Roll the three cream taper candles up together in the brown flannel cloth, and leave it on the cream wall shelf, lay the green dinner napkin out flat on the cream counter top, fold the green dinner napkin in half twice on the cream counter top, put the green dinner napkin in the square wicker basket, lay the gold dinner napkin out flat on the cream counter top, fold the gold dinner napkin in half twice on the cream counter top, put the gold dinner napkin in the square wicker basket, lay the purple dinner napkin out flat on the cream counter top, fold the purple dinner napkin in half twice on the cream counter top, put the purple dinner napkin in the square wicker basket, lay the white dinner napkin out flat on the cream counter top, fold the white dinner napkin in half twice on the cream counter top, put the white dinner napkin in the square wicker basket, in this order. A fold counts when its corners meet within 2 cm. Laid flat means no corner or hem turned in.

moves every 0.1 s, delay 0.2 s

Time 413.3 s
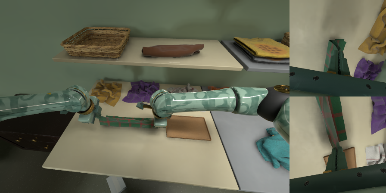C546 R513627329502595532506468595002e580558296 L437628334502595532506468595002e374558284 E506546

R498512486502500500500 L499513486502500500500
R498512486502500500500 L499512487503500499500
R499512487503500500500 L498512487
R499512487503500500500 L498513486502500500500
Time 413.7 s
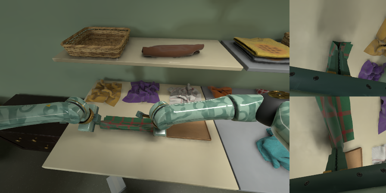C546 R513633323502594534506466594002e580563295 L436633328502594534506466594002e372561281 E506546

R499512487502500500500 L499512487503500500500
R499511487502500500500 L499511487503500500500
R499510487503500500500 L499510488502500500500
R499509488 L499510488502500500500
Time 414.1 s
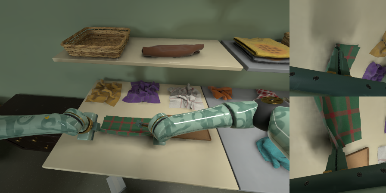C546 R512638318502593538506462592002e580567294 L435639323502592538506462592002e371563278 E506546

R499509488502500500500 L499509488502500500500
R499508489502500500500 L499508488502500500500
R499508488502500500500 L499508488502500500500
R499508488502500500500 L499508488502500500500
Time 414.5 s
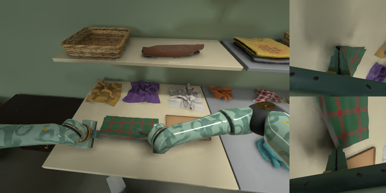C546 R512642312502591541506459591002e579571293 L435643317502591541506459591002e370565275 E506546

R499507489502500500500 L499507489502500500500
R499506490502500500500 L500506491502500500500
R499504493 L500505493502500500500
R500503495501500500513 L500503495502500500513
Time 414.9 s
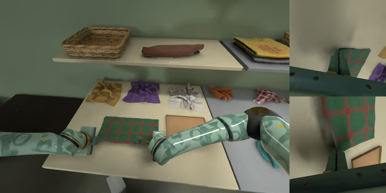C546 R511646308502590544506456590002e578575291 L434647313502590544506456590002e369567273 E506546

R500500497 L499500496
R501498498501500500515 L499499497499500500516
R500496499 L500497499e500495503
R500497496499500499503 L499498495499500500503
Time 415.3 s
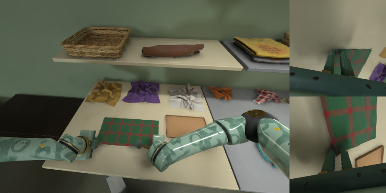C546 R511647305502589545506455589015e577576291 L434648310503589546506454589015e369568271 E506546

R500493496497500500500 L499494496498500500500
R500490497496500500500 L500491497496500500500
R500488497494500500500 L500487497494500500500
R500486497492500500505 L500485496492500500505
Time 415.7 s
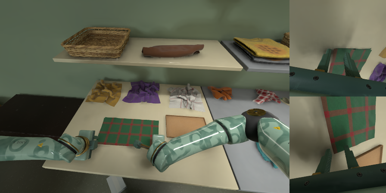C546 R511645305503590544506456590032e577575292 L434646310503590544506456589032e369566272 E506546

R500484495492500500500 L500484494491500501500
R500483495492500500500 L499483494492500501500
R500485495491500500500 L499484496492500501500
R500486496492500500505 L500486496492500500505
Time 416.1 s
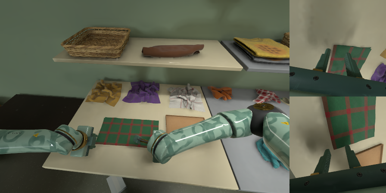C546 R511640303502594535506465594037e578571293 L434640308502594534506466594037e368563272 E506546

R500489496493500500500 L500490496493500500500
R500493497495500501500 L500493497494500500500
R500497498497500501500
hold
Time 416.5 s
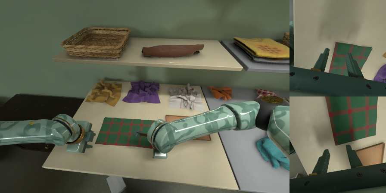C546 R510634301502597524506476597042e579565294 L434634306502597524506476597042e367559273 E506546

hold
R498500500500505500500 L501499501499504501500
R497500500500509501500 L502499504499508502500
R494500500500511502500 L504499508499510502500
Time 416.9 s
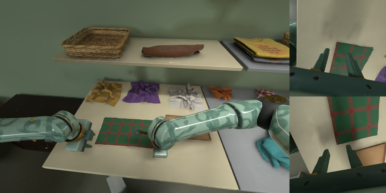C546 R510633301501598521506479598042e580565294 L434634306502598521506479598042e367559274 E506546

R492500501499513502500 L506499511498511501500
R489500501499514503500 L508499515498512502500
R487499501500515503500 L509498518498513502500
R486500500500516503500 L510498520498514502500
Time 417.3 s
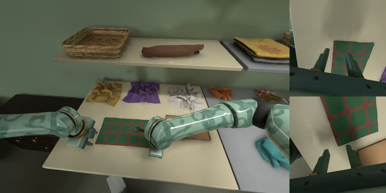C546 R508633301502598520522480595042e577565295 L435633309502598518520482596042e369559276 E506546

R485500501500517503500 L511498521497515502500
R483500501500517504500 L512498521497516502500
R483500501499517504500 L512498521498516502500
R484500500499517503500e485505501 L512498520498516503500
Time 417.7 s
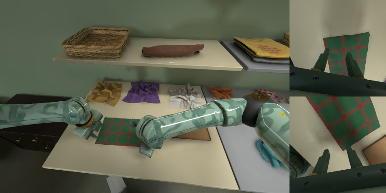C546 R502633302502598519546482587042e571565297 L440633318502599514541486590042e374560284 E506546

R484500500500517503500 L513498519498516503500
R485500501500517503500 L513498517498515502500
R486500501500516503500 L513499514498515502500
R486500501500515503500 L513501512498515502500
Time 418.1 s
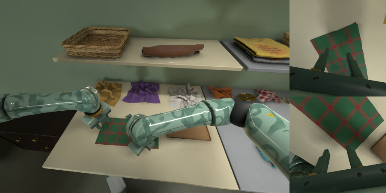C546 R495633302502598518567485572042e564567298 L445632326501600509562492578042e381560292 E506546

R486501502500515503500 L515501511499516501500
R486503503500516503500 L518503510499517500500
R485504504501516504500 L520505510499518501500
R485505505501516504500 L522506510499518501500
